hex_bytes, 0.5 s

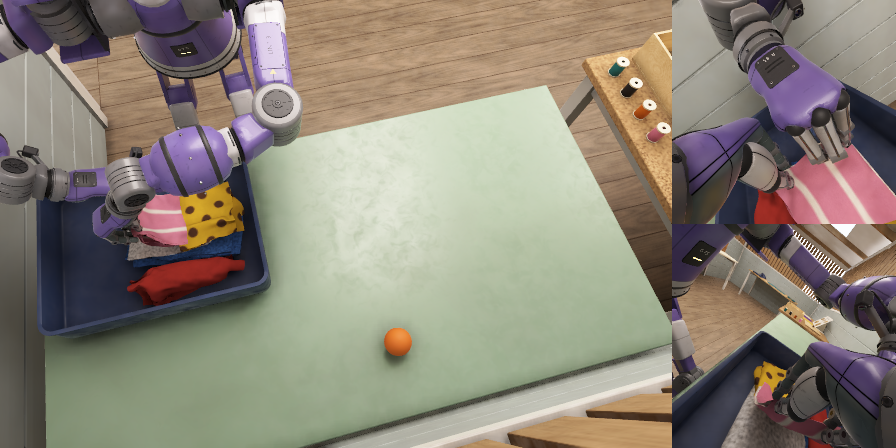R -454 906 431, 24 97 6, 94 -24 24, 0, tips 13 39 124, 23 50 126, 3 50 126, -12 48 122. L -433 906 349, 12 99 4, 96 -13 25, 0, tips 14 -40 125, 19 -54 126, 3 -53 126, -12 -47 122. Base. Camera 1040, 1 93 37, 100 -1 0

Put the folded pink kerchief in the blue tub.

8006A98C679E7FF7F8FFF8008008008008008008008008008008008008036CA8F07687EB7FDFFF800800800800800800800800800800800800800800800
